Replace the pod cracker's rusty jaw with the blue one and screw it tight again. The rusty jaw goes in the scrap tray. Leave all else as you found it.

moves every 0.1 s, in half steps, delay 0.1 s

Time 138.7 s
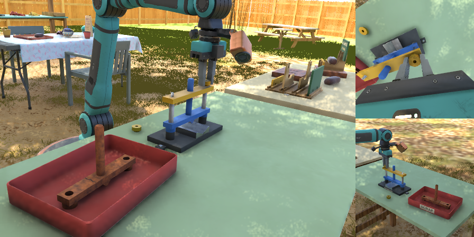C520 R524556484500600500578500562028

R498500501500644500500
R498500501500644500500
R498500501500644500500
R498500501500644500500
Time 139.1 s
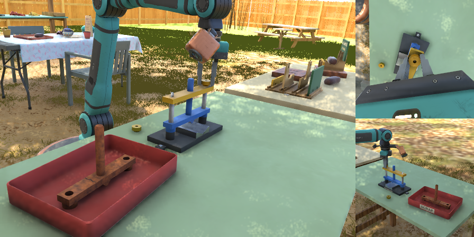C520 R524556484500600500599500484028

R498500501500646500500
R498500501500646500500
R498500501500644500500
R498500501500644500500
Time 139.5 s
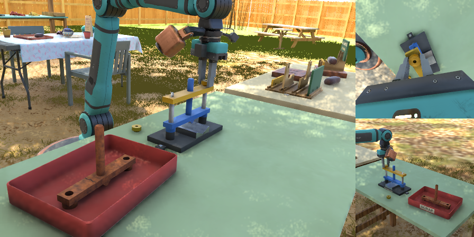C520 R524556484500600500555500416028

R498500501499642498500
R498500501499628498500
R498500501499606498500
R498500501502568499500
